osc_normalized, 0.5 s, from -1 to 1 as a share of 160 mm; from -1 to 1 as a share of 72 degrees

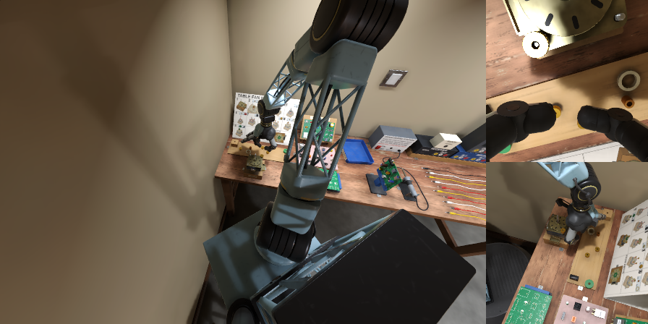R 523 -257 110, -1 0 -100, 88 48 0, 19, tips 0 -22 158, 30 125 157, 0 20 161, -30 124 157. Base. Camera 5 166 835, 53 -29 -80, -49 -87 0

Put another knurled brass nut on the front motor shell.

[0.351, -0.279, -0.291, 0.001, -0.002, 0.152, 0.75, 0.000, 0.000, 0.000, 0.000, 0.000, 0.000, 0.000, 0.000, 0.000, 0.000, 0.000, 0.000, 0.000, 0.000, 0.000]
